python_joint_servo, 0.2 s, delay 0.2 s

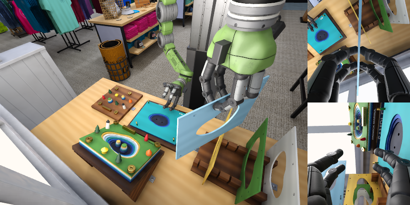R joints -55 -13 -11 96 60 62 95, 454 -11 123, 100 6 0, 0 0 -100, 61, tips 19 -38 147, 18 39 147, -18 38 147, -18 -39 147. L joints 3 42 69 6 110 159 -13, 626 224 400, 0 0 -100, 51 86 0, 0, tips 18 7 145, 18 -7 146, -18 -7 145, -18 7 146. Torso joints 834. Base. Camera 873 235 622, -55 -44 -71, -54 83 -10
right.servo_j([-0.953, -0.222, -0.188, 1.683, 1.043, 1.088, 1.652])
right.gripper.move(0.061)
right.move_thumb(0.019, -0.038, 0.147)
right.move_index(0.018, 0.039, 0.147)
right.move_middle(-0.018, 0.038, 0.147)
right.move_ring(-0.018, -0.039, 0.147)
left.servo_j([0.048, 0.726, 1.205, 0.109, 1.923, 2.779, -0.231])
left.gripper.move(0.000)
left.move_thumb(0.018, 0.007, 0.145)
left.move_index(0.018, -0.007, 0.146)
left.move_middle(-0.018, -0.007, 0.145)
left.move_ring(-0.018, 0.007, 0.146)
torso.move(0.834)
base.move(0.000, 0.000, 0.000)

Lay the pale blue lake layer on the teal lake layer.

right.servo_j([-0.954, -0.225, -0.186, 1.689, 1.046, 1.088, 1.648])
right.move_middle(-0.018, 0.039, 0.147)
right.move_ring(-0.018, -0.038, 0.147)
left.servo_j([-0.223, 0.758, 1.131, 0.131, 1.969, 2.726, -0.589])
left.move_thumb(0.018, -0.013, 0.134)
left.move_index(0.018, 0.022, 0.128)
left.move_middle(-0.018, 0.021, 0.128)
left.move_ring(-0.018, -0.023, 0.128)
torso.move(0.833)
